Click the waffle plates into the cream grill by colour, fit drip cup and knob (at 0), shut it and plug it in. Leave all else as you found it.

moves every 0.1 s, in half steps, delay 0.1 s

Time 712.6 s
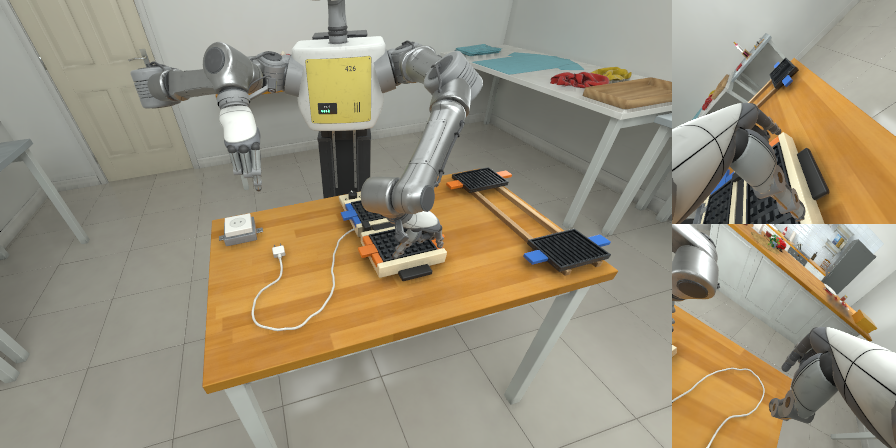C537 R453584409500600499524499403029t513519634i517582635m507547580r489543571e375552486 L546643409498599514405502468073t509510633i516388634m506453580r489456571e566552456

L501564502
L501566502
L502558503t500496501i500502501
L502546503t501493501i500505501
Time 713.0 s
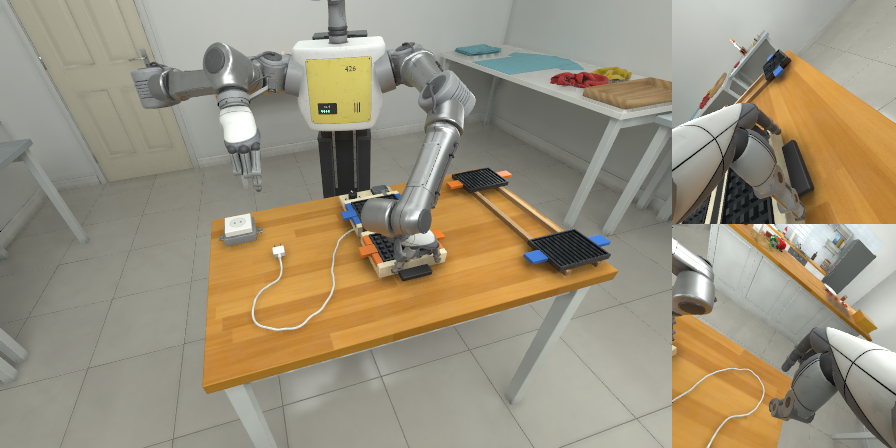C537 R453584409500600499524499403029t513519634i517582635m507547580r489543571e375552486 L546656408498599514405503468073t509510633i516388634m506453580r489456571e563562455

L502532503t502490501i500508501
L501516502t502489500i500509500
L501504502t502491500i500510500
Lt500497501i500505501
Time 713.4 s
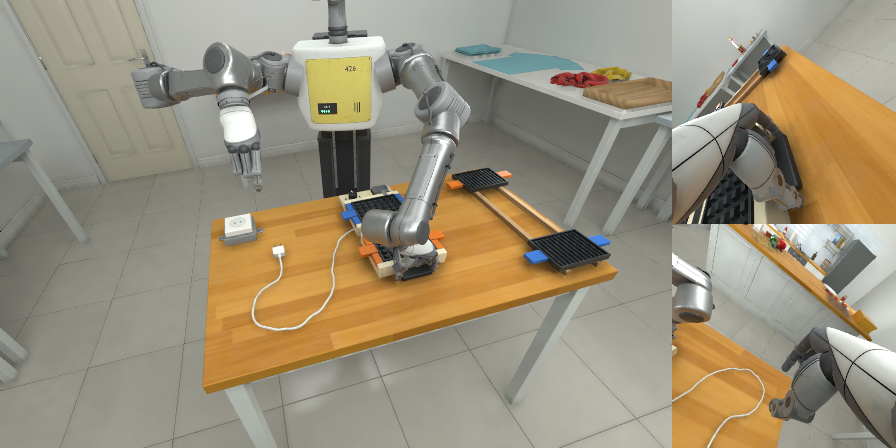C537 R453584409500600499524499403029t513519634i517582635m507547580r489543571e375552486 L546662409498599514405502468059t510500634i516397635m506453580r489456571e562568456

Lt500482501i501519502m500500497r500500498
Lt501467499i502533500r500500497
Lt502461497i503538498m500500496r500500497
Lt502460496i503539497m500500497r500500497
